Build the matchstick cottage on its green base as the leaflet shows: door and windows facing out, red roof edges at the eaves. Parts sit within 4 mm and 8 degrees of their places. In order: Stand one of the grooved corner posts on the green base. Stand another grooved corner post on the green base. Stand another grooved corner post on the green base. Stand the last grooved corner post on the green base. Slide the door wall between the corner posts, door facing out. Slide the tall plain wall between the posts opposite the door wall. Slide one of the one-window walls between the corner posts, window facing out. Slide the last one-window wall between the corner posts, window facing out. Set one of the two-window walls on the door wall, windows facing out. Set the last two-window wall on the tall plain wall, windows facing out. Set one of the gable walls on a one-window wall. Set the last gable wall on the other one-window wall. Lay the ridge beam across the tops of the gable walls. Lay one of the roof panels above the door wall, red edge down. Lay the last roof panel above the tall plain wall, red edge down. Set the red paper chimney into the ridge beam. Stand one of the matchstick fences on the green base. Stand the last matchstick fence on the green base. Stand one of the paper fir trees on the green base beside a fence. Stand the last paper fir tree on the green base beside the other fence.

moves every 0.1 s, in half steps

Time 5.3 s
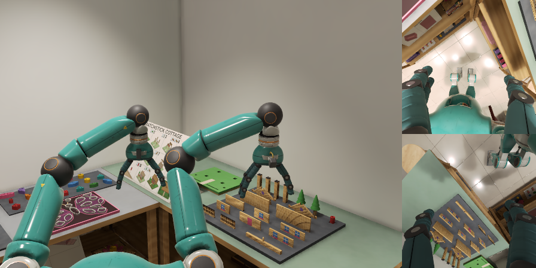C516 R547626533500600500400500493126t500425646i512574647m488574647e483604537 L449636571500600500600500508126t500575645i512426647m488426647e391612537

hold
R500498500 L500496500
R499490498e500490497 L500490500e502490499
R500480497e500478494 L500480497e502480496
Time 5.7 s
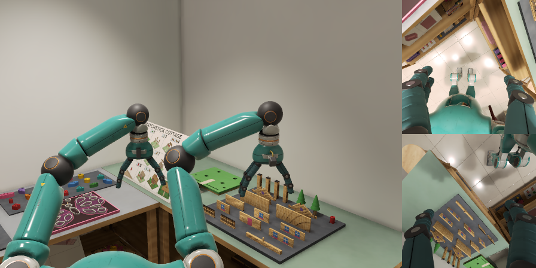C516 R547624533500600500400500493126t500425646i512574647m488574647e483603537 L448634571500600500600500508126t500575645i512426647m488426647e392611537

R500470497e499468493 L500468497e502470493
R502462499e499462490 L500462497e503462492
R500454500e501456489 L500454500e506456489
R500448500e501452486 L500448500e511452485
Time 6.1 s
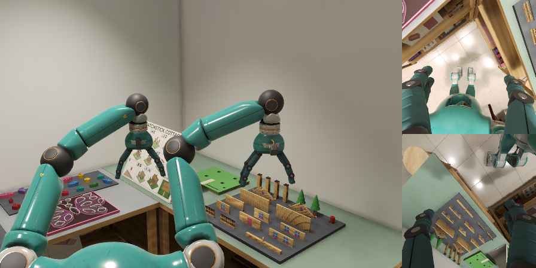C516 R547615532500600500400500493126t500425646i512574647m488574647e483595535 L448625571500600500600500508126t500575645i512426647m488426647e393603535

R500446500503500500500e503452485 L500446500e511452485
R500452500e502454487 L500452500503500500500e508454488
R500458500e499458490 L500458500e505458490
R500460500e499460490 L500460500e508460491
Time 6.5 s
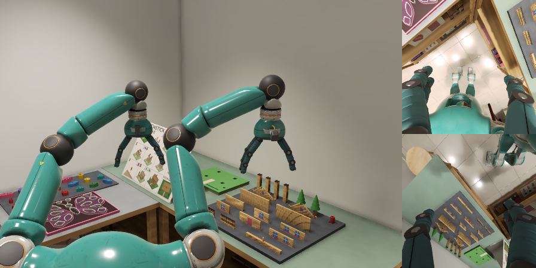C516 R547605532500600501400500493126t500425646i512574647m488574647e483585532 L448615570500600501600500508126t500575645i512426647m488426647e395593532

R500460500e501460492 L500460500e508460491
R500462500e499460493 L500460500e506462492
R500458500e501458492 L500458500e508458491
R500458500e501458492 L500458500e508458491
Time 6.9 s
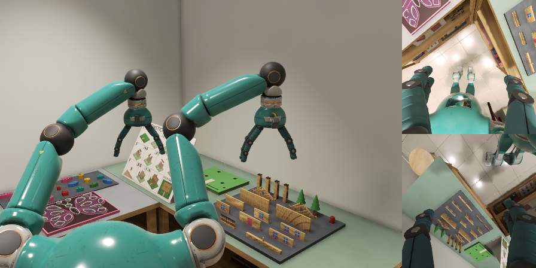C516 R547596532500600501400500493126t500425646i512574647m488574647e484576530 L448606570500600501600500508126t500575645i512426647m488426647e396585530

R499460498e499458493 L502460499e506460492
R499458498e499456490 L502456499e508458491
R502454499e501456489 L500454500e508454488
R502458499e501456492 L499456498e506456489
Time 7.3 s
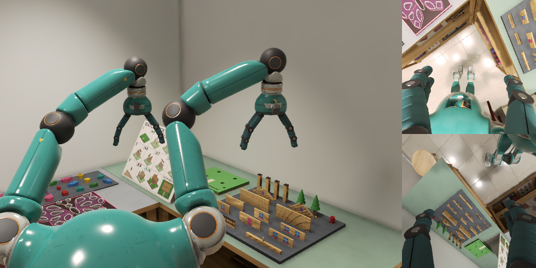C516 R547587532500600501400500493126t500425646i512574647m488574647e484567528 L449596570500600501600500508126t500575645i512426647m488426647e398575528

R500458497e501456492 L499456498e505456490
R499454498e501454489 L502454499e509454487
R500454500503500500500e501454489 L502454499e511454485
R502456499e501454489 L502454499e509456487
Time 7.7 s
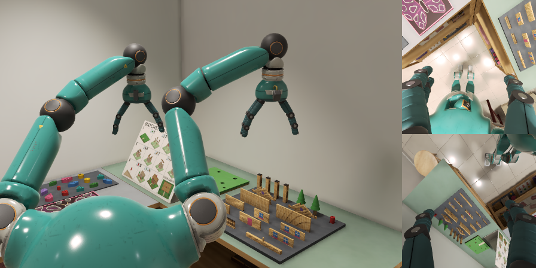C516 R547578532500600501400500493126t500425646i512574647m488574647e484557526 L449588570500600501600500508126t500575645i512426647m488426647e400566525

R500454497e501454486 L500452500503500500500e511454482
R499458498e501456486 L500458500e516458481
R500462500e501460486 L500464500500500500500e518462481
R500462503e501460483 L500464500e527462476
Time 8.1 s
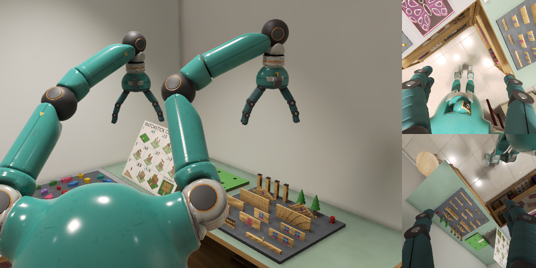C516 R547569531500600502400500493126t500425646i512574647m488574647e484548523 L449579570500600502600500508126t500575645i512426647m488426647e403557522

R500466503e500462482 L501466502e536466471
R500478506497500500500e500472484 L500482503497500500500e540476473
R501486507e500478487 L500490506e545484472
R499498508497500500500e499492496 L499500508e537498484
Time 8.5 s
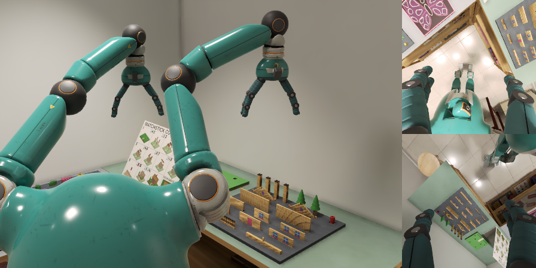C516 R547564532500600500400500493126t500425646i512574647m488574647e484542519 L449574571500600500600500508126t500575645i512426647m488426647e412551516

R500504506 L500504506500500500500e520502496
Le507506505
hold
hold
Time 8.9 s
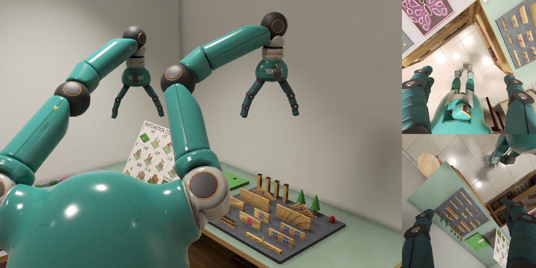C516 R547565534500600499400500493126t500425646i512574647m488574647e484542520 L448575571500600500600500508126t500575645i512426647m488426647e414552515

hold
B501501497
B503502492
B505504486
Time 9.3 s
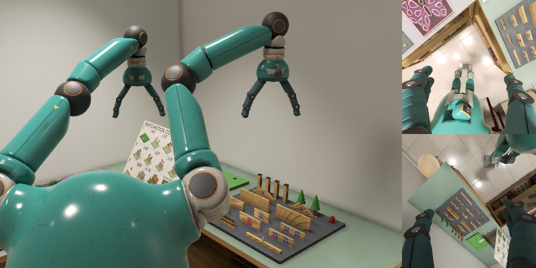C516 R548565532500600499400500495126t500425646i512574647m488574647e484542520 L450575572500600500600500506126t500575645i512426647m488426647e415552516

B507507479
B510509472
B513511465
B515512459
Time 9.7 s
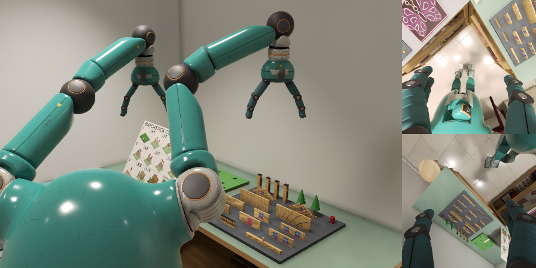C516 R551565527500600500400500504126t500425646i512574647m488574647e486542520 L456575575500600500600500497126t500575645i512426647m488426647e416552522

B517514453
R500498500 B519515448
B521517443
B522518438
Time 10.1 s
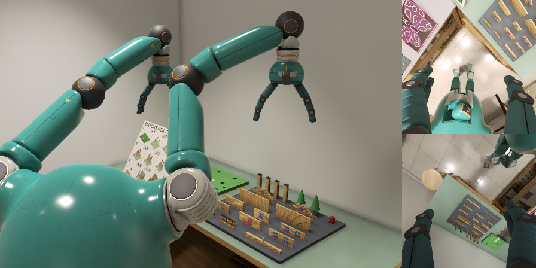C516 R554564519500600500402500517126t500425646i512574647m488574647e489542521 L467575579500600500599500484126t500575645i512426647m488426647e420552533

B524519433
B526520429
B528521425
B529522422
